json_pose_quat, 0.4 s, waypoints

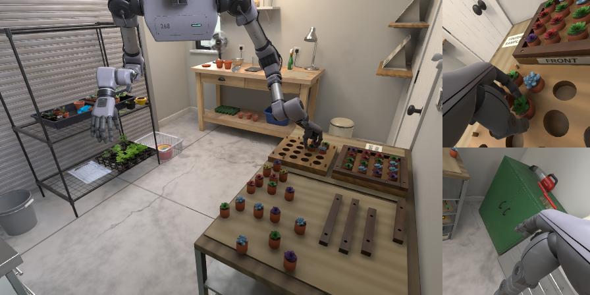R 259 -291 214, 0 -1 -100, 100 0 0, 96, tips 15 -12 123, 26 105 124, 5 106 125, -16 106 122, -40 102 103. L 151 564 57, 0 0 -100, 25 -97 0, 21, tips 15 -22 124, 23 -72 125, 5 -45 62, -12 -43 56, -28 -41 51. Base. Camera 1202 89 622, -88 4 -46, 6 100 -2
{"right": {"position": [0.259, -0.291, 0.214], "rotation": [0.001, 0.707, 0.707, -0.003], "gripper": 0.096, "thumb": [0.015, -0.012, 0.123], "index": [0.026, 0.105, 0.124], "middle": [0.005, 0.106, 0.125], "ring": [-0.016, 0.106, 0.122], "little": [-0.040, 0.102, 0.103]}, "left": {"position": [0.151, 0.564, 0.057], "rotation": [0.001, -0.992, -0.127, -0.002], "gripper": 0.021, "thumb": [0.015, -0.022, 0.124], "index": [0.023, -0.072, 0.125], "middle": [0.005, -0.045, 0.062], "ring": [-0.012, -0.043, 0.056], "little": [-0.028, -0.041, 0.051]}, "base": [0.000, 0.000, 0.000]}

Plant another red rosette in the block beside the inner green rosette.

{"right": {"position": [0.259, -0.290, 0.214]}, "left": {"position": [0.176, 0.539, 0.105], "rotation": [0.000, -0.997, -0.083, -0.002], "gripper": 0.028, "thumb": [0.015, -0.017, 0.124], "index": [0.023, -0.076, 0.125], "middle": [0.005, -0.043, 0.073], "ring": [-0.012, -0.041, 0.065], "little": [-0.027, -0.038, 0.059]}}
